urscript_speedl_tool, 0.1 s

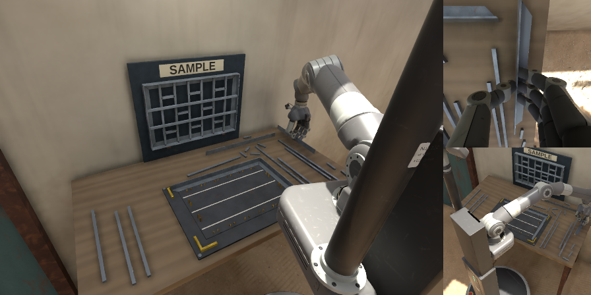R 423 621 1134, 6 100 3, 90 -7 43, 0, tips 0 -12 175, 30 8 178, 0 8 178, -30 8 177. Base. Camera 680, 2 53 85, 100 -3 0

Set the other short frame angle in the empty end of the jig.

speedl(in_tool([-0.087, -0.233, -0.066, 0.00, 0.00, 0.00]), a=5)
rq_move(255)
set_thumb([0.000, 0.000, 0.000])
set_index([0.000, 0.000, 0.000])
set_middle([0.000, 0.000, 0.000])
set_ring([0.000, 0.000, 0.000])
set_base([0.000, 0.000, 0.00])
